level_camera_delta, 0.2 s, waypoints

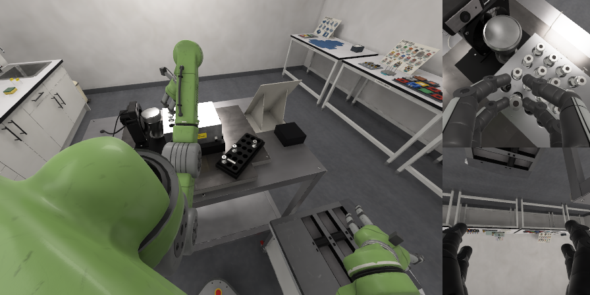R 439 506 153, 69 57 44, -53 0 85, 126, tips 18 -74 147, 18 74 147, -18 74 147, -18 -74 147. L -198 394 615, -41 87 28, 56 -1 83, 14, tips 18 15 146, 18 -15 147, -18 -16 147, -18 16 147. Base. Head 42 46. Camera 1684, 0 72 69, 100 0 0

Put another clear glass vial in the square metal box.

R500500500500500500500t500500500i500500500m500500500r500500500 L471511497500493501501t500500500i500500500m500506498r500494498 B500500500
